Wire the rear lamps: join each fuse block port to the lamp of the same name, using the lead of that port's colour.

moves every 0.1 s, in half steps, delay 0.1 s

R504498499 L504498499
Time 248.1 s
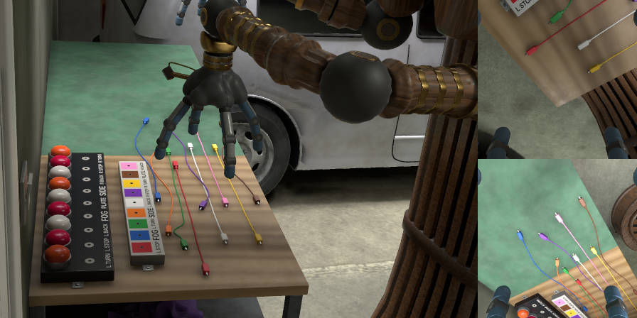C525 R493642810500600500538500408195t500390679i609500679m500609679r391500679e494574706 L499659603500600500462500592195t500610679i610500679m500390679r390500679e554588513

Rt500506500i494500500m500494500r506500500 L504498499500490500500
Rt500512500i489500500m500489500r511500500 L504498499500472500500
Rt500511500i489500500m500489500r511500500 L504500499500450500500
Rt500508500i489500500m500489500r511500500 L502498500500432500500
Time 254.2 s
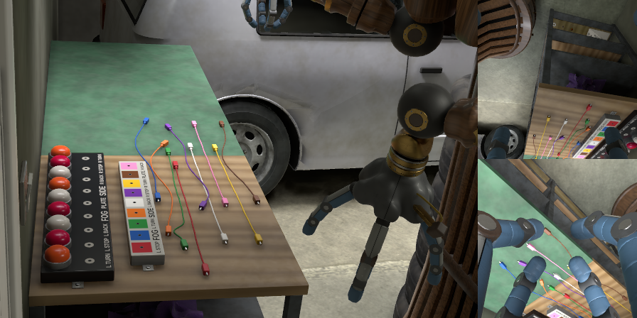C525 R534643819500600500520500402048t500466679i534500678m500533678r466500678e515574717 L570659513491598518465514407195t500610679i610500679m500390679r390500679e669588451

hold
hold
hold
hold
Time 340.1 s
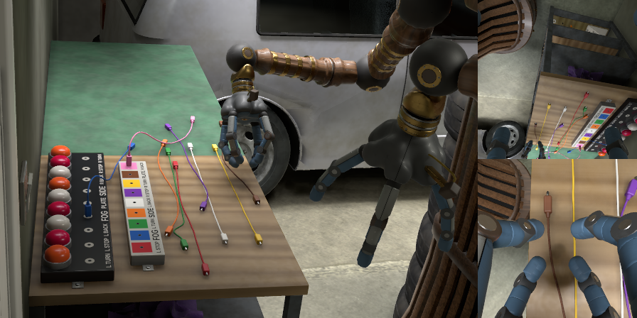C525 R525703687514578439419544538048t500466679i534500679m500534679r466500679e613654766 L571643512491598519465515407195t500610679i610500679m500390679r390500679e669571451

R515520505489500496500e502454533
R507514502e499480515
hold
hold
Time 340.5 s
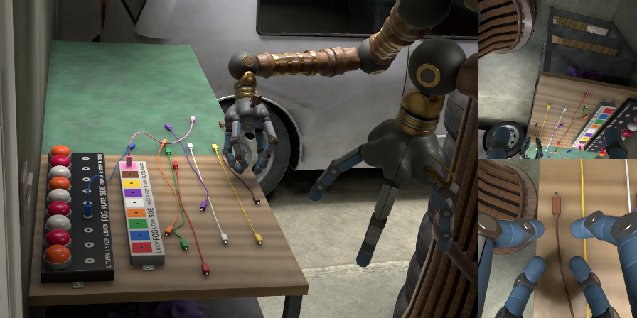C525 R527706687515574435420547536048t500466679i534500679m500534679r466500679e614647770 L571642512491598519465515407195t500610679i610500679m500390679r390500679e669571451

R511510467504500501500t500501500i499500500m500498500r501500500e482478512
R519522434511500504500t500505500i495500500m500495500r505500500e459454524
R523528423514498505500m500495500e441442529
R522530427511498504500t500505500i495500500m500494500r505500500e433448520
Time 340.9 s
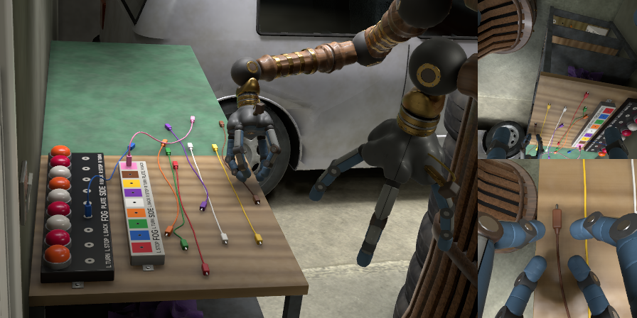C525 R530710676514579440419544538040t500470679i530500679m500530679r470500679e606639775 L571643512491598519465515407195t500610679i610500679m500390679r390500679e669571451

R516530445507500502500t500505500i495500500m500494500r505500500e452476505
R511528467t500505500i495500500m500494500r505500500
R507520488t500505500i495500500m500494500r505500500
R503512497t500505500i495500500m500494500r505500500
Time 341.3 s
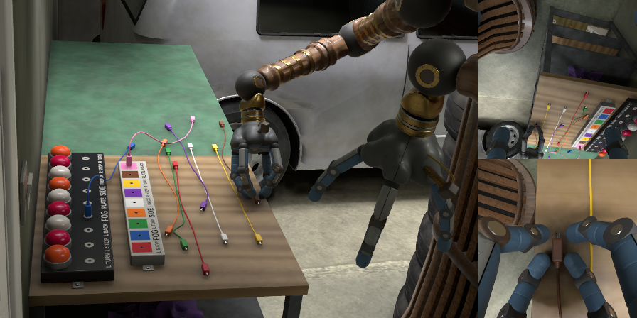C525 R532716668513581443418542540028t500476679i525500679m500524679r475500679e600638775 L571643512491598519465515407195t500610679i610500679m500390679r390500679e669571451

R502508501t500505500i495500500m500494500r505500500
Rt500505500i494500500m500499500r500500501
Rt500505500i494500499r498501500
R501502498t500505500i494500499
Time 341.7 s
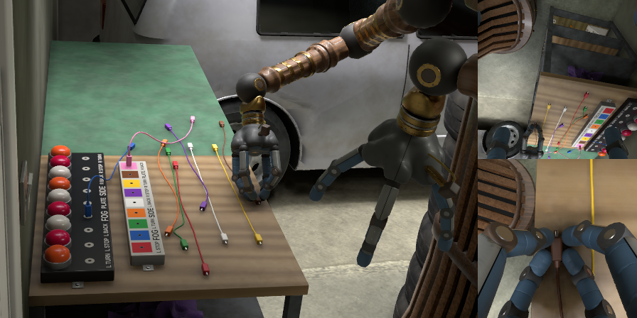C525 R532717668513581442418542540017t500483679i519500679m502520679r479499678e600638774 L571643512491598519465515407195t500610679i610500679m500390679r390500679e669571451

Rt500505500i494500500
Rt500505500
Rt500505500i495500500m499501500
Rt500505500i494500500
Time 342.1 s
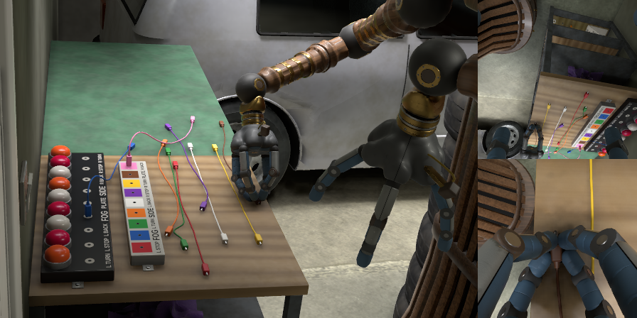C525 R532717668513581443418542540011t500488679i513500679m501520679r478498678e600638774 L571643512491598519465515407195t500610679i610500679m500390679r390500679e669571451

Rt500498500i504500499m499497500r505502501
R499494506509500502500t500492499m498497500
R493486514517500504500t500491499i505499499r506502501
R473472517526500506500t500494499
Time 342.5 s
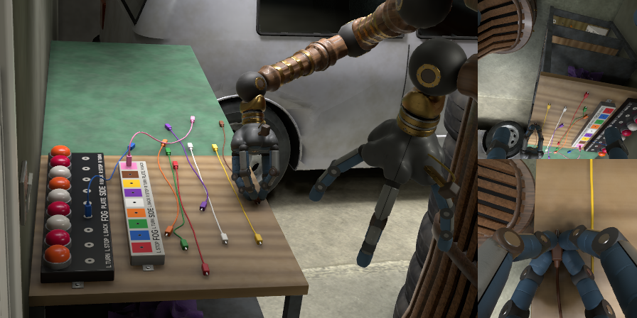C525 R531716670512584448418538542017t500483679i516500678m502520680r480499680e598635775 L571643512491598519465515407195t500610679i610500679m500390679r390500679e669571451

R448458516532500507500t500499500m497496499r505503499
R425452512535500508500r505503498
R411450505535500508500m497495498r505503497
R403450501535500508500t500501500m496495497r505504497e369438468
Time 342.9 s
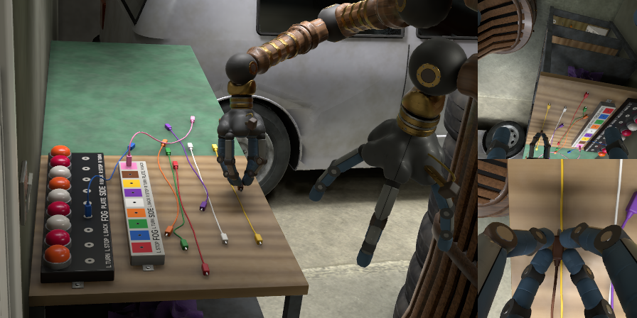C525 R516707673508595471416522550018t500482679i517500679m502520680r481499681e575624774 L571643512491598519465515407195t500610679i610500679m500390679r390500679e669571451

R401452499535500510500r505504497e370434457
R403454499535500510500m496495497e378436447
R403454497533502509500m496494497r506504496e384438435
R401458497533502509500m495494497r506505496e390438428
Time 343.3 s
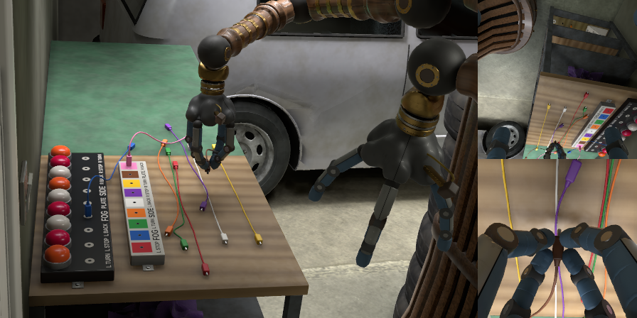C525 R493697674502600496416504554017t500482679i517500679m502519680r481499680e549610763 L571643512491598519465515407195t500610679i610500679m500390679r390500679e670571451

R401460497535500510500e396442418
R400462495535500510500m495493497e405444414
R398468496535500510500m494493497e411452404
R396480496535500510500m494493496r506506497e420464400
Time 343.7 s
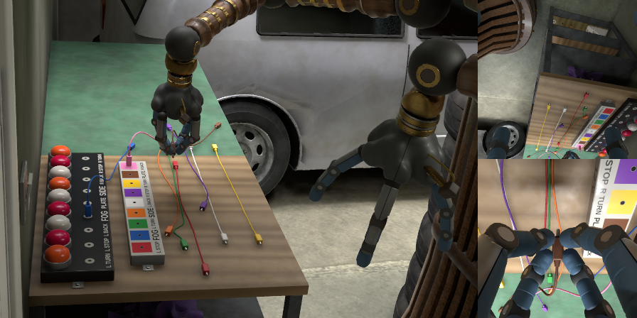C525 R470689674496597522416485552017t500482679i517500679m501519680r481499679e528598745 L571643512491598519465515407195t500610679i610500679m500390679r390500679e670571451

R398496496535500508500e426480390
R417530497535500508500m494493496r507506496e439504391
R440564500535500510500m494492496e449530391
R469578501535498510500r508507496e462542400
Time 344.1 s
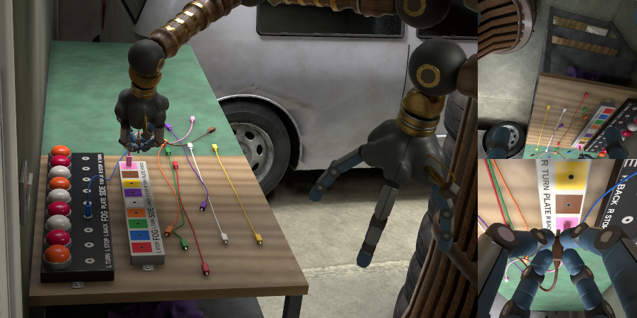C525 R451694673492588546418468547017t500482679i517500679m501519679r481499679e514598722 L571643511491598519465515407195t500610679i610500679m500390679r390500679e670571451

R492572502535498510500e473542412
R503554503527500508500m493492496e484538434
R505536503518500506500m493491496e491526453
R505518505
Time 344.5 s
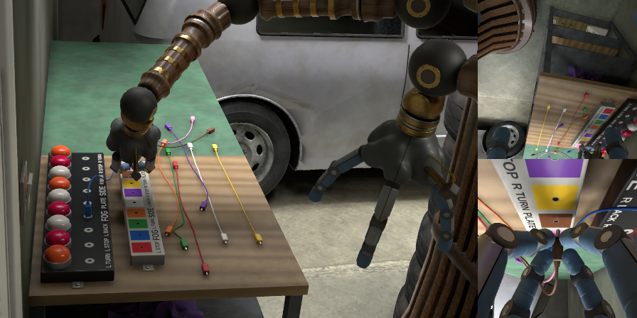C525 R449705673487576563420455539017t500482679i517500679m501519679r481499679e510605707 L571643511491598519465515407195t500610679i610500679m500390679r390500679e670571451

R505508505r509507496
hold
Rm493490495
Rr510508495
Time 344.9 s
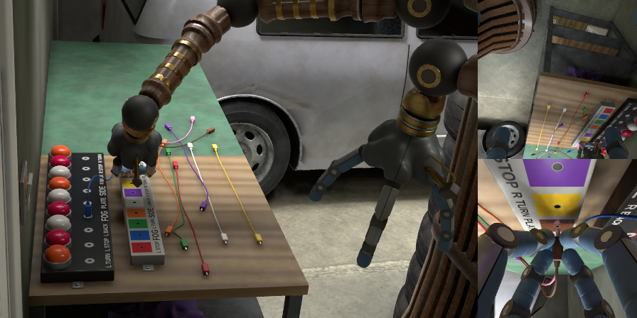C525 R450706674487576564420454538017t500482679i517500679m501519680r481499679e510605707 L571643512491598519465515407195t500610679i610500679m500390679r390500679e670571451

Rm492490494
R501500504502500500500
R502502510m492489494
R503504512
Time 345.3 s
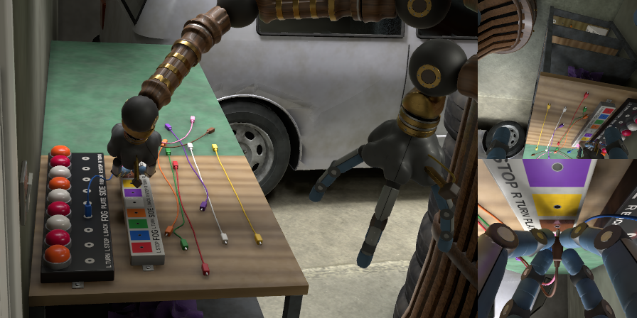C525 R450707674487575565420454538017t500482679i517500679m501519679r481499679e510605706 L571643511491598519465515407195t500610679i610500679m500390679r390500679e670571451

R501506512r511508494
R500506510
R500506508m491489494r511509494
R501504506r511509494
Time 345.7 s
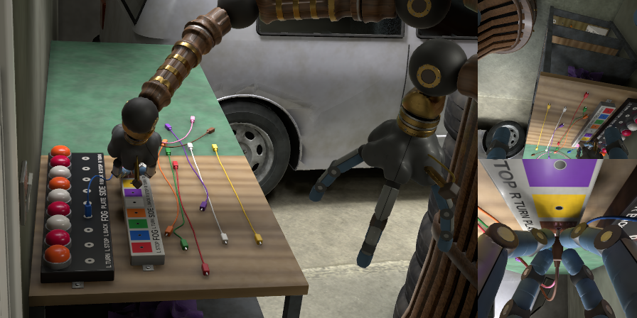C525 R449708676487575565420454538017t500482679i517500679m501519679r481499679e510606707 L571643512491598519465515407195t500610679i610500679m500390679r390500679e670571451

R501504504m491488494
R500504502498498500500r512509494
R502502500492498500500
R503500495485500497500
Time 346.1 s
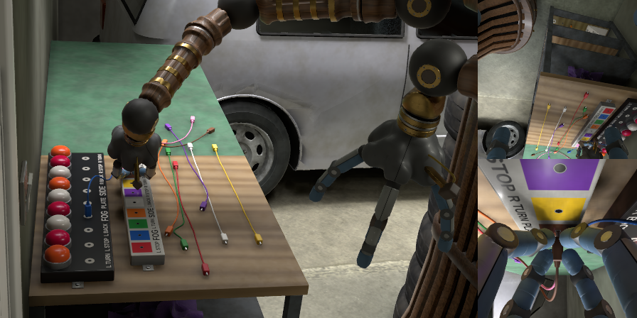C525 R449709676487577563419455538017t500482679i517500679m500519679r481500680e511607709 L571643511491598519465515407195t500610679i610500679m500390679r390500679e670571451

R502500493478500495500m491487493r513509493
R503500495474500494500
R502498500468500493500m491486493e519496553
R501496504463500492500r514509492
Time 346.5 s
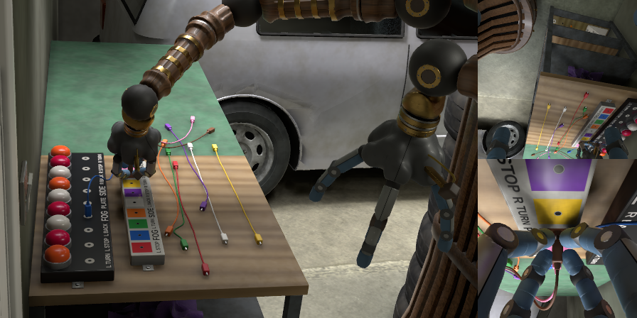C525 R450709674490586550418464545017t500482679i517500679m500520680r481500680e513607715 L571643512491598519465515407195t500610679i610500679m500390679r390500679e670571451

R500494508463500492500m491486492
R500494508463500492500m491485492
R502494508463500492500r514509492
R500496508465500492500r515509492
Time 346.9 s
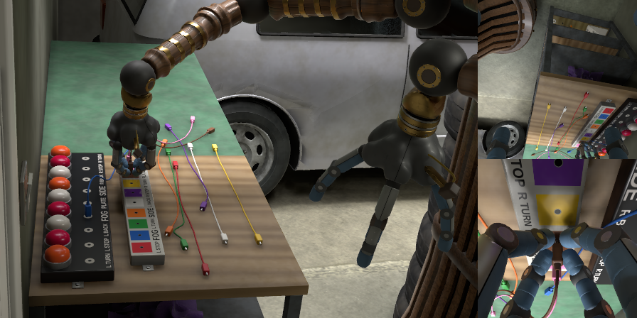C525 R450708674495597522416484552017t500482679i517500679m500519680r481500679e521608731 L571643512491598519465515407195t500610679i610500679m500390679r390500679e670571451

R499496506470500493500m491485491e527520537
R501498504476500495500m491484491
hold
hold
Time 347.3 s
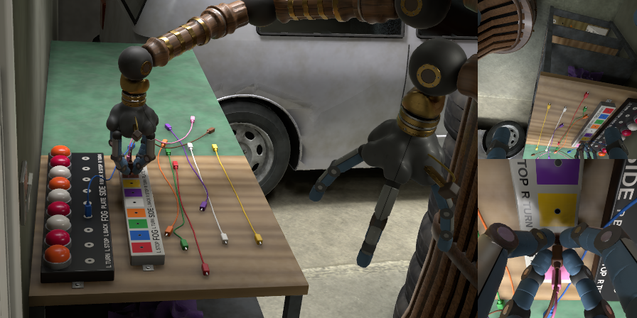C525 R449708674499600506416496554017t500482679i517500679m500519679r481499679e526611738 L571643512491598519465515407195t500610679i610500679m500390679r390500679e670571451

Rr515510491
hold
R502498501m490484491r516510491
hold
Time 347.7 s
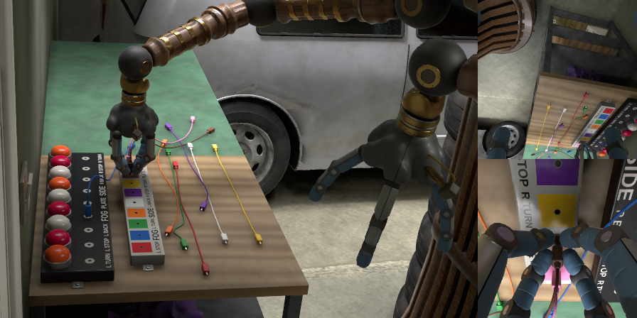C525 R449708674499600506416496554017t500482679i517500679m501519679r482499679e526611738 L571643512491598519465515407195t500610679i610500679m500390679r390500679e670571451

hold
Rm490483491
hold
Rr516511491
